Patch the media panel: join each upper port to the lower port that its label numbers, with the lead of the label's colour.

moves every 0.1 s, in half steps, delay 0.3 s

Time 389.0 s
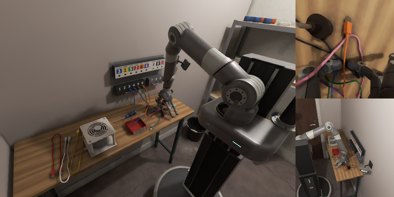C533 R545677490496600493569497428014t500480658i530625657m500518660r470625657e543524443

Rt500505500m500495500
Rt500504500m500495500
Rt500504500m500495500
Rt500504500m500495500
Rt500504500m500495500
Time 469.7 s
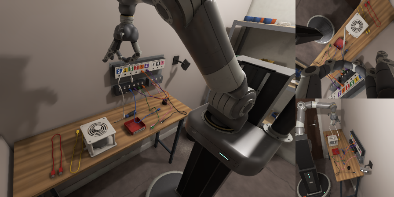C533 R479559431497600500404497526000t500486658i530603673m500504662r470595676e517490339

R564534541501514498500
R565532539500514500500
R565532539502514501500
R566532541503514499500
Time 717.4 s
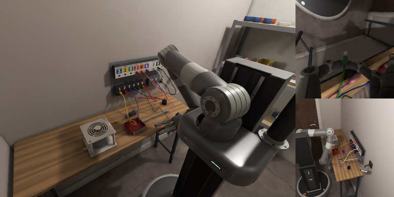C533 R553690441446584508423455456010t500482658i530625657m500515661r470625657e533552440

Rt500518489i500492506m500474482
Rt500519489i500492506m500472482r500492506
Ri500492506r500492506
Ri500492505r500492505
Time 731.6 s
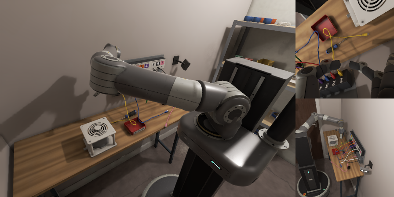C533 R455624454507599512400507493021t500477658i530625657m500521660r470625657e474542350

R477554492506474462500
R476562489489470472500
R474568488477470483500
R482570491476476489500
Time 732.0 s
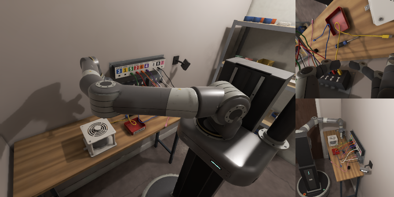C533 R452632453539587529411544486021t500477658i530625657m500521660r470625657e472561346

R488572491484482492500
R495564492491490497500
R500550494
R503528497
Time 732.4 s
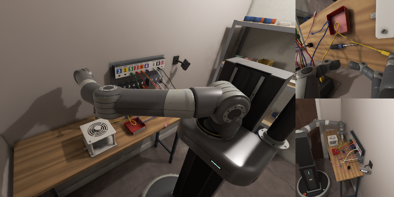C533 R448647451545585526423552462021t500477658i530625657m500521660r470625657e473569353

hold
hold
hold
R500518500
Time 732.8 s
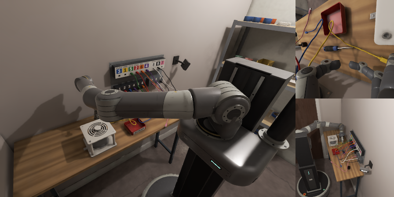C533 R448656449546586525425552459021t500477658i530625657m500521660r470625657e473574355

R501536503
R504540506502502501500
R504532508503506503500e505526508
R505520510505510504500
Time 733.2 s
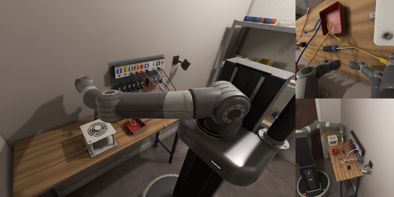C533 R448659449545586524425551459021t500477658i530625657m500521660r470625657e474575355

R505506515504514506500
R505502515504514506500
R504500512504514506500
R507502511504516506500
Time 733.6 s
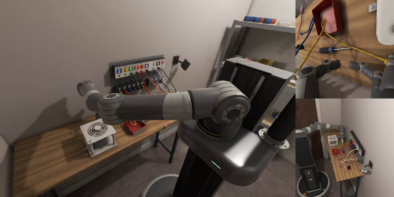C533 R449665451545586524422551465021t500477658i530625657m500521660r470625657e475580358

R507502511504516506500
R507502509504514506500
R506502507504514506500
R506502507505514504500
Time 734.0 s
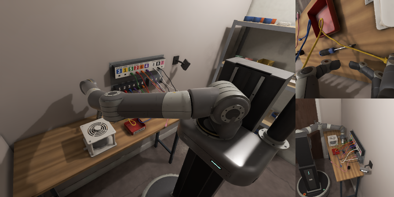C533 R450665454544587522416548476021t500477658i530625657m500521660r470625657e475579361

R508500507505514504500
R506502507505512504500
R505500504505510504500
R504488500503508503500
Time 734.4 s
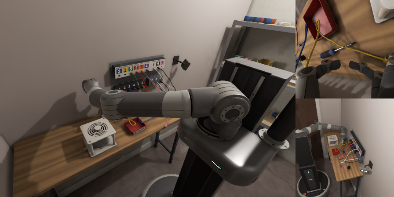C533 R451666456543588520412546487021t500477658i530625657m500521660r470625657e475579363

R503472497501506503500
R501458492
R496450488501496503500
R484466486503480510500
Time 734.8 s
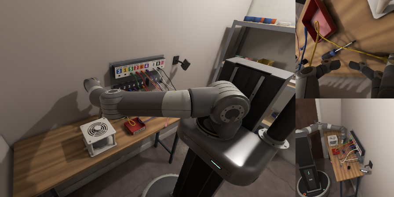C533 R452664456542589519410544495021t500477658i530625657m500521660r470625657e475578363

R475486487503466516500
R472502490504460518500
R470506493504458518500
R470510493501458520500e505512451
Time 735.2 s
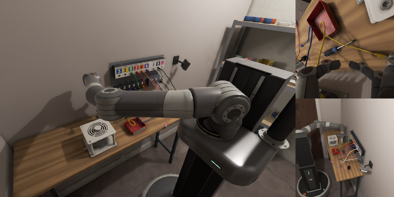C533 R450657454535591524409538487021t500477658i530625657m500521660r470625657e473573355

R471510491499458521500
R471508491499458521500
R470508493497458520500
R470508493495458519500
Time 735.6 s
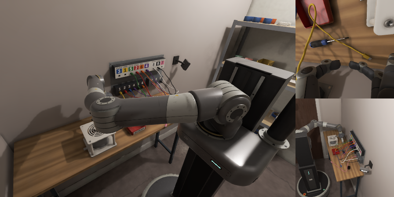C533 R443658453511594533413525458021t500477658i530625657m500521660r470625657e474574342

R473510492493460519500
R470510493491458518500e496490522
R472510494491458518500
R478514496494462517500
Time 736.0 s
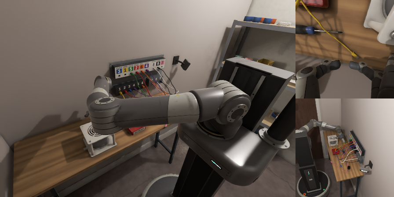C533 R435660451487595529428511432021t500477658i530625657m500521660r470625657e474572339

R483520500496466516500
R487522501496468516500
R489522502496468516500
R490518505496472516500
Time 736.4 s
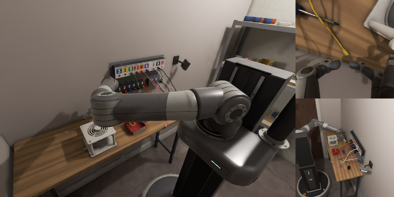C533 R429663449468593517451499413021t500477658i530625657m500521660r470625657e473570344

R493516502497478514500e501510537
R496510500497486508500e502510524
hold
hold
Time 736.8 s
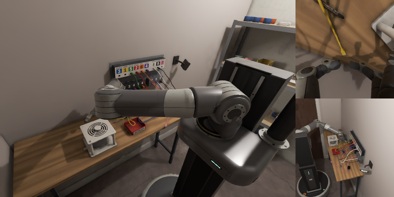C533 R426667450454589507472493404021t500477658i530625657m500521660r470625657e473570353

hold
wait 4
R502520505496496492500
R503540510491492484500
R503544510493492485500
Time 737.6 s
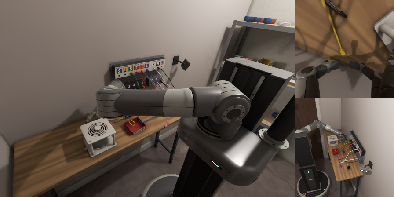C533 R426668450453588504476491403021t500477658i530625657m500521660r470625657e473572356

R502536505496496492500
R503530499499498497500
R503524497
R501514498
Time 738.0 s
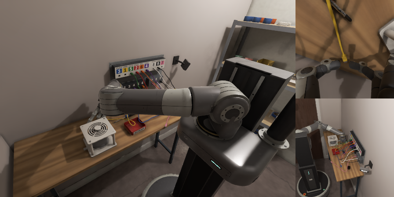C533 R427675451460592498479489403021t500477658i530625657m500521660r470625657e474575363

hold
hold
R500502500t500505500m500495500
hold
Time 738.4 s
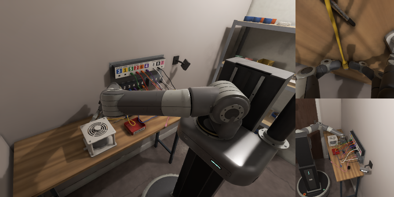C533 R427680451461592497480489403021t500477657i530625657m500521660r470625657e475578364

Rt500505501m500495500
Rt500503501m500495500
Rt500498501m500499500
Rt500505496i500498502m500488493r500496504
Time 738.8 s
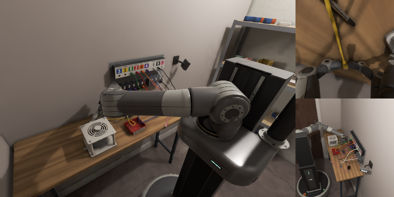C533 R427680451461592497480489403015t500480657i530625657m500518660r470625657e475578364

Rt500512492i500494505m500477485r500493506
Rt500515490i500491508m500475482r500493506
Rt500512493i500492507m500481488r500492506
Rt500510495i500492506m500484492r500492506
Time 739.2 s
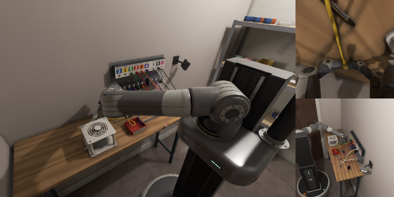C533 R427680451461592497480489403011t500481657i530624657m500516660r470625657e475578364

Rt500509496i500492506m500485493r500492506
Rt500511494i500491506m500482490r500492505
Rt500513492m500479487r500492505
R499490502t500516490m500475483r500492505
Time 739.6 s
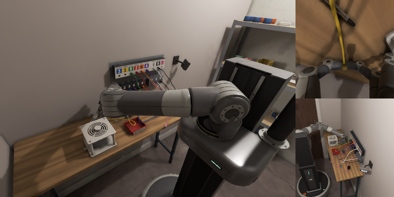C533 R427680451461592497480489403009t500482657i530616664m500514659r470615665e475578365

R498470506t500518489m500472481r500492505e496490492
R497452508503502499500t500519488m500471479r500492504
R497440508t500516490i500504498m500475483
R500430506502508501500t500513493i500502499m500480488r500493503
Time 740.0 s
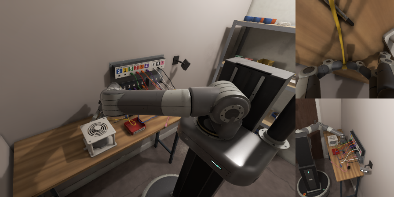C533 R427679451461592496480488403009t500482657i530607671m500514659r470606671e475577365

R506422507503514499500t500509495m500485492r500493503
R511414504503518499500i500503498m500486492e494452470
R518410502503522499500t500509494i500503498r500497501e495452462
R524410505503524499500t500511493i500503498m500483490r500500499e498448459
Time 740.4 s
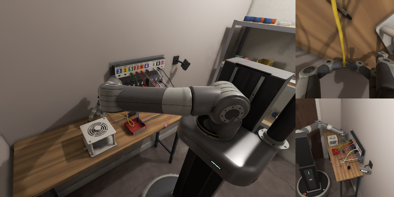C533 R427667453461592499477489403008t500482657i530603674m500513659r470597675e474570363

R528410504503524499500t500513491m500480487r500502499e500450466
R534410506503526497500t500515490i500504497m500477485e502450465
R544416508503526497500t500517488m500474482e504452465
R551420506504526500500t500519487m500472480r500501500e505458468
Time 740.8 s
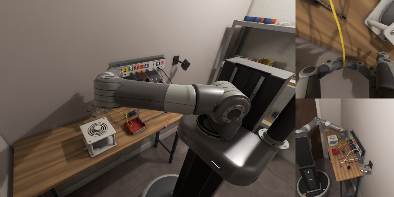C533 R431647454462592507461491408008t500482657i530604673m500513659r470592677e472559355

R557424506504526500500e506464466
R564428506503526497500t500521486m500470479e507466469
R564428506503526497500e508466477
R566432512503526497500e508468484
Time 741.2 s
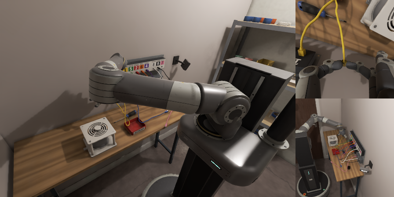C533 R440628455465592517444494417007t500482658i530602674m500513659r470594676e473548347

R568438517503524497500e507474494
R570448524503522497500e505478504
R569462532503520497500e502486518
R568476540503516499500t500520486m500472481r500499500e500492530
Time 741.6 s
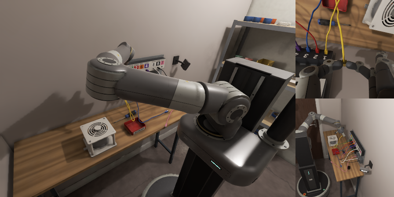C533 R455612457470592526428497430007t500483658i530602674m500513660r470595676e475540341

R568486546501514498500t500518487i500505497m500474483e498496540
R556494551501512498500t500515490i500503498m500479488r500495502e497502548
R536504552501508498500t500512492m500484491r500495502
R514514548501506498500t500511493i500502498m500486492r500498501
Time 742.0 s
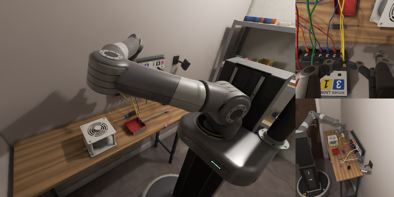C533 R470603464476591532419499442007t500483658i530602674m500513660r470594677e476537344

R494520540i500504497m500485492r500501499
R485516524
R490508509502500501500i500507496r500503499
hold
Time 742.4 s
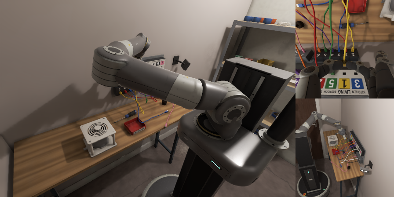C533 R479604475479592534415500448007t500483658i530601675m500513661r470590678e475537355

hold
Rm500484490r500501500
Ri500507495r500512494
Ri500508494r500519489
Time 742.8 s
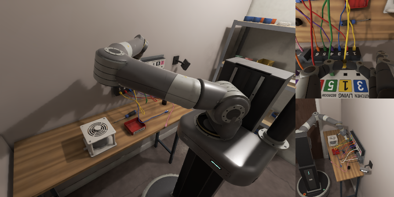C533 R477606479479591534415500448007t500484658i530604673m500514662r470593677e475539358

Rr500519489
Ri500507495r500518487
Ri500507495r500515488
Ri500507495r500512490
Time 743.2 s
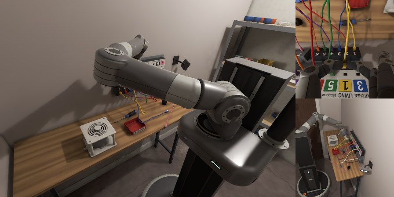C533 R477606479479591535415500448007t500484658i530609670m500514662r470603672e475539357

Ri500507494
Ri500507494
hold
hold
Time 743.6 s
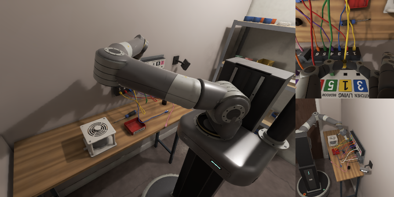C533 R477606479479591535415500448007t500484658i530615665m500514662r470623658e475539357

hold
R499496504496496500500
R495494507493490502500
R496492511490490503500
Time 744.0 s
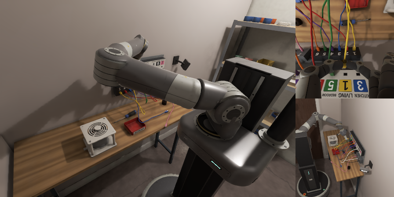C533 R477606479479591535415500448007t500484658i530619662m500514662r470626655e475539357

R497492509490490505500
R495492509490490503500
R495492509490490503500
R494494511493492502500
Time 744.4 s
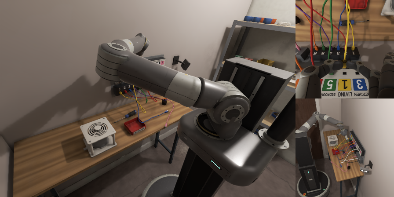C533 R476605480476593529417497444007t500484658i530619662m500514662r470626655e477535363

R491496512
R489498513497498501500e502506518
R491500514
R494500511
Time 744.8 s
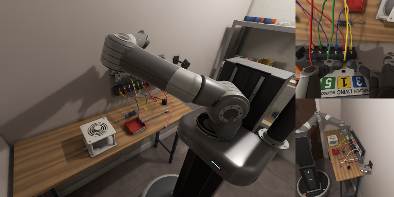C533 R475604482473594521422491438007t500484658i530619662m500514662r470626655e479531370

hold
R501498498502500501500
hold
R500500500
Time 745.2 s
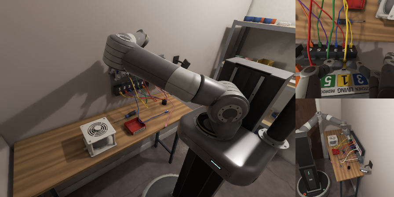C533 R473604485472594520422490438007t500484658i530619662m500514662r470626655e480532373

hold
hold
R497500501
R495500507
R495500509
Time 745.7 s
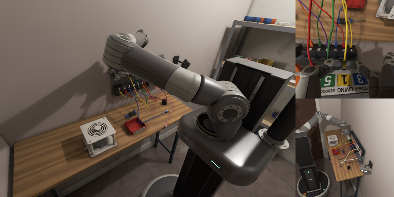C533 R473603485472594520422490438007t500484658i530619662m500514662r470626655e479532373

R495500507
R496500505
R495500507
hold
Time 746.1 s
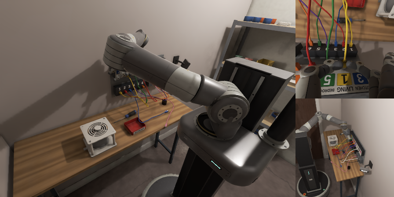C533 R472603486472594520423490437007t500484658i530619662m500514662r470626655e480532374

hold
hold
hold
R495502507500498500500
